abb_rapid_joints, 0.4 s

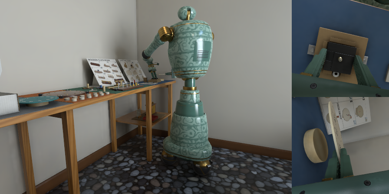R joints 19 8 -11 71 115 -40 3, 588 -104 887, 74 67 -6, 5 3 100, 3. L joints 63 14 -67 56 111 -108 107, 506 101 857, -27 -20 -94, -59 81 0, 55. Torso joints 378. Base. Camera -1364 1101 983, 89 -42 -17, -43 -90 -2
T_ROB_R: MoveAbsJ [18.7,7.6,-11.2,71.0,114.8,-39.5,3.2], vmax, fine, tool0;
T_ROB_R: g_MoveTo 3.4;
T_ROB_L: MoveAbsJ [63.1,14.4,-67.3,55.6,110.5,-108.3,106.7], vmax, fine, tool0;
T_ROB_L: g_MoveTo 55.5;
Set_torso [377.6];
Set_base [0.0,0.0,0.0];

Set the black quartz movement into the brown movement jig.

T_ROB_R: MoveAbsJ [18.7,7.5,-11.1,70.9,115.0,-39.6,3.0], vmax, fine, tool0;
T_ROB_R: g_MoveTo 0.0;
T_ROB_L: MoveAbsJ [63.0,14.7,-67.2,56.1,110.0,-107.8,106.5], vmax, fine, tool0;
T_ROB_L: g_MoveTo 71.5;
